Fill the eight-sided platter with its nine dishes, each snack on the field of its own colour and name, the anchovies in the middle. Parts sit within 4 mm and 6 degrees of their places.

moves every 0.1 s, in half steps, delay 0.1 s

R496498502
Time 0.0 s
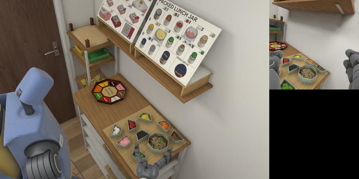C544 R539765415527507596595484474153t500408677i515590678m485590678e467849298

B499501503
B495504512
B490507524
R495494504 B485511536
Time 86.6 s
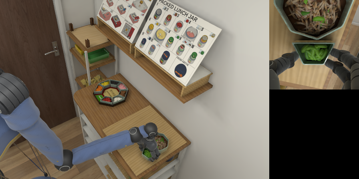C544 R537832447500600500573500431070t500450677i515548678m485538678e414802417

R497496497t500504500i500492499m500501500
R492496492t500503500m500502500
R488496486t500503500i500493500
R485496478t500502500i500495500
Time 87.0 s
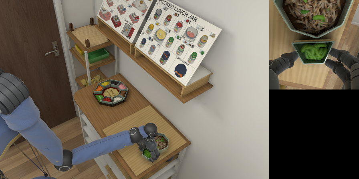C544 R536832446500600500573500431071t500449677i515546678m485539678e414802417

R485496478
R486498482t500501500i500503500m500505500
R491498489i500505500m500508500
hold
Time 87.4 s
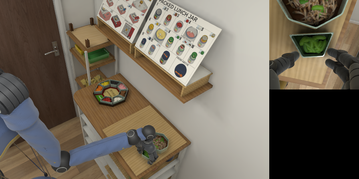C544 R533832442500600500573500431071t500451677i515545678m485543678e410803415

hold
hold
R497480499t500499500i500502500m500502500
R497458499t500490500i500510500m500510500
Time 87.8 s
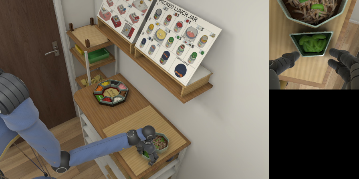C544 R533831442500600500573500431074t500451677i515547678m485548678e411803415

R498434501501498493500t500482500i500518500m500518500
R501424508502494488500t500479500i500524500m500524500
R519440529501484491500t500476500i500523500m500526500
R538466551500472496500t500480501i500519500m500523500
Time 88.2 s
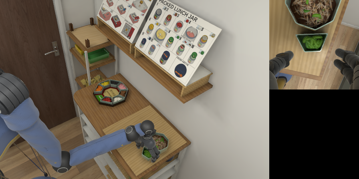C544 R535818445506600501576496436121t500428677i515571679m485572678e414802416

R549484562498466501500i500515499
R551492566499464503500t500491499
R548496564497464503500
R547496561498464505500i500502500
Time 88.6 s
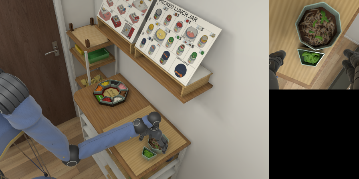C544 R547817459504600501591497458151t500413677i515585678m485587678e426798425

R539498553498468505500
R534500546500474504500
R524506533501482502500
R513508521500488500500
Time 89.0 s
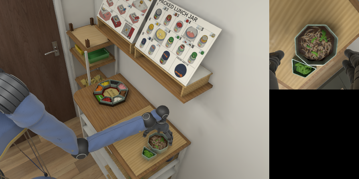C544 R554818468500600500597500475153t500412676i515587678m485587678e434794432

R504504509
hold
R497496499
hold
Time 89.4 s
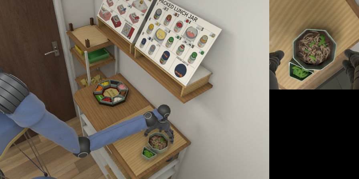C544 R555819470500600500598500479153t500412676i515587678m485587678e436792433

R497500499
R497512499
R497526499
R499536498
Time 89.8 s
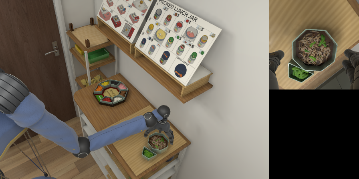C544 R555821470500600500598500479153t500412676i515587678m485587678e436793433

R497536499
R497526499
R497514499
R497504499
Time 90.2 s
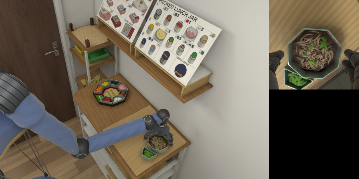C544 R556828470500600500598500479153t500412676i515587678m485587678e435794432

hold
hold
hold
Rt500510500i500491500m500492500
Rt500513500i500488500m500488500
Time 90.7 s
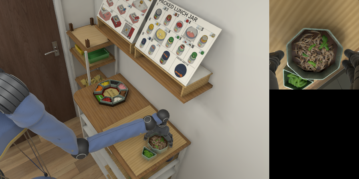C544 R555829470500600500598500479149t500414677i515585678m485585678e434794432

Rt500511500i500489500m500489500
Rt500501501i500499500m500499500
Rt500512504i500491503m500492503
Rt500525504i500482504m500483504
Rt500531503i500476504m500477504
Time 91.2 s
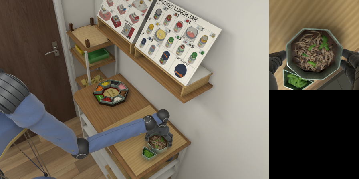C544 R556829470500600500598500479133t500422677i515577678m485577679e434794432

hold
R499498503t500531501i500474502m500475502
R503498507
R511498515
R517496521
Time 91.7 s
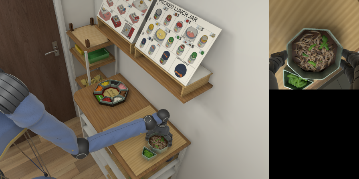C544 R556829471500600500598500479130t500423678i515575679m485575679e436793432

R521496526t500531502i500477502m500478502
R522496528t500529502i500478502m500479502
R519496525502500499500t500528502i500479502m500480502
R512496519t500527502i500480502m500481502
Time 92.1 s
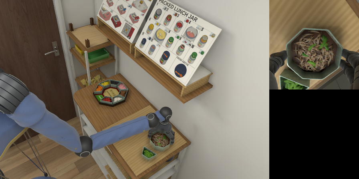C544 R561829477500600500598500479130t500423677i515575679m485575679e441790435

R506496510t500526502
Rt500525502i500481502m500482502
Rt500524502
hold
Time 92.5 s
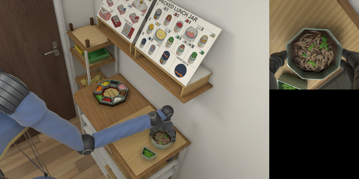C544 R563829479500600500598500479130t500423677i515576679m485576679e442790436

Rt500523502m500482502
Rt500512502i500491502m500491502
R497494499t500501500i500500501m500500501
R497492499t500499500i500502500m500502500
Rt500497500i500502500m500502500
R497486499t500496500i500503500m500503500
R497476499t500494501i500507500m500508500
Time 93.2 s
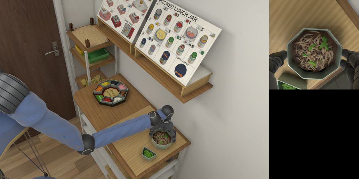C544 R563828479500600500598500479136t500420677i515579679m485579679e442790436

R497466499t500493500m500506500
R496458500
R496462500t500498499m500500499
hold
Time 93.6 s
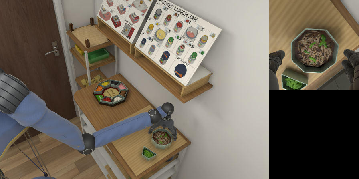C544 R563821479500600501598500479150t500413677i515586679m485585679e443789437

R497494499
hold
hold
R491496489500490500500t500509500i500493500m500491500
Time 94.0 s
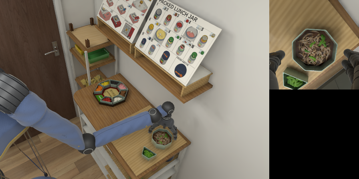C544 R563820479500600500598500479150t500413677i515585679m485585678e443789437

R481496480499478498500t500512500i500489499m500487500
R470496469499466498500t500511500i500490499m500488500e474512504
R462496460499456498500t500507500i500490500m500488500
R457498453500448500500t500505500i500488500m500488500
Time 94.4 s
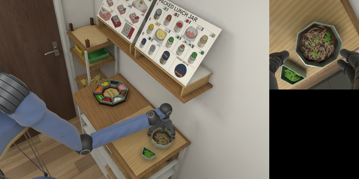C544 R558820474501600500600499498125t500425677i515574678m485572678e439791437

R453498450498442501500t500504500i500488500m500488500
R455498447497442499500t500506500i500489500m500495500
R454498446497442499500t500507499i500495500m500495500
R453498448497442499500t500508499i500496500
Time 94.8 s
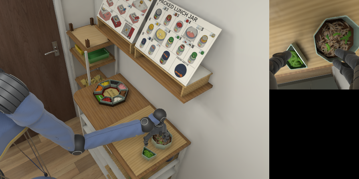C544 R549821463502600501592498539107t500432677i515561678m485561678e428795439

R453498448497442499500t500499500
R458498455497448499500t500509501i500489500m500490500
R464500461497456499500t500504500i500499500m500499500
R474506469497468499500t500504500i500499500m500499500e485502511
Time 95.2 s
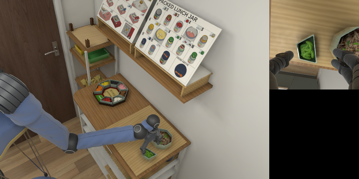C544 R539821452503600501566497575091t500440677i515554678m485553678e416798443

R483510481496480502500t500500499i500504500m500505500
R492504490497490503500m500503500
Ri500502500
R497496499500500500500
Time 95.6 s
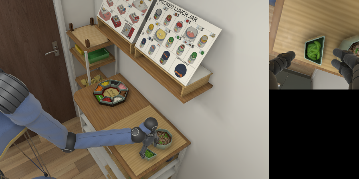C544 R537823449502600500558499581095t500440676i515557678m485557678e415798444

hold
R496498500t500505500i500496500m500496500
R497512499500502500500t500513500i500488500m500488500
R497528499499502503500m500488500
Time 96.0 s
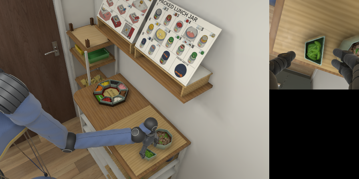C544 R537823449502600500558498581091t500443676i515556678m485556678e415798444

R497536497499502503500t500512500i500488500m500488500
R497536497501502502500t500511500i500488500m500488500
R497526499t500502500i500498500m500498500
R498514501t500512498i500491498m500491498
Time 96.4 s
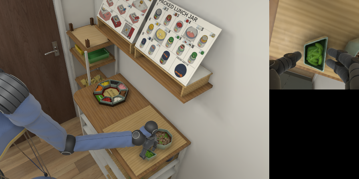C544 R537831449500600500560500580061t500458676i515541678m485541678e414799441

R498504501t500505500i500500499m500500499
Rt500510499i500491499m500492499
Rt500519495i500484497m500484497
R497494499t500526492i500477495m500477495
R497476497t500524492i500479495m500479495
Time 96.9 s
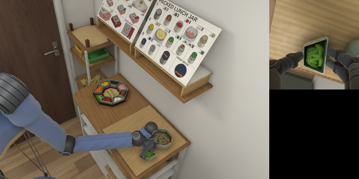C544 R537832449500600500560500580055t500462676i515539678m485539677e414799440

R496454500499500498500t500524493m500479496
R490426508501496491500t500522494i500481496m500481496
R479414522503486486500t500520495i500482497m500482497
R457438554502468488500t500519495i500483497m500483497e468494552
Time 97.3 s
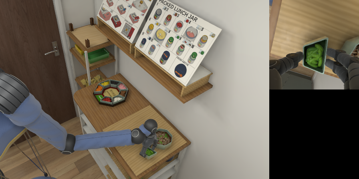C544 R537824450503600500559498581054t500462676i515538678m485538678e413798443

R436472585500450494500t500518495i500484497m500484497e451494555
R427492601497440497500t500518496i500485497m500485497e444498543
R427496601497438497500t500517496i500486497m500486497e444500527
R426498600497438499500t500516496e447502519
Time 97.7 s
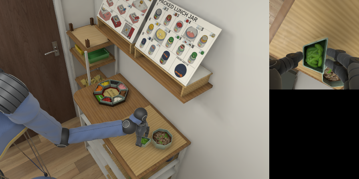C544 R523816468509600503524495597054t500462676i515538678m485538678e399798454

R425498600497438499500e450500516
R425500600497438499500t500516496i500487497m500487497e456500514
R427498601497438499500e461500510
R428496603497438499500e471506488
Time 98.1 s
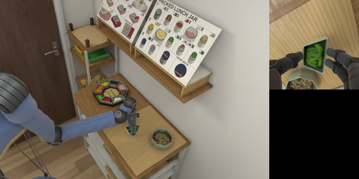C544 R508816490509600504478498597054t500462676i515538678m485538678e389799455

R428496603499438498500e481508475
R426498600500438500500e485506480
R426498600498438501500e491502493
R425498602497438499500e493500505
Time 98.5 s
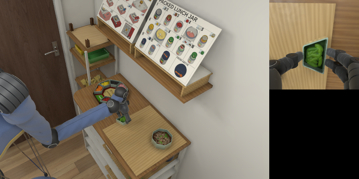C544 R495816510508600505441500581054t500462676i515538678m485538678e386800451

R426496604497438499500e499498507
R425496602498438501500e503496512
R427496601498438501500e504494520
R427498601497440499500e508494525
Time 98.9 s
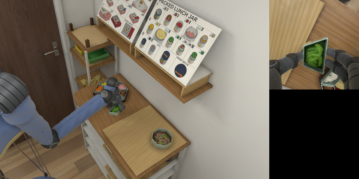C544 R479816532506600506411503546054t500462676i515538678m485538678e385800451

R427496601497440499500e507488534
R427498601498438501500e510486539
R428498603496438502500e506482547
R428496603496438502500e512480551
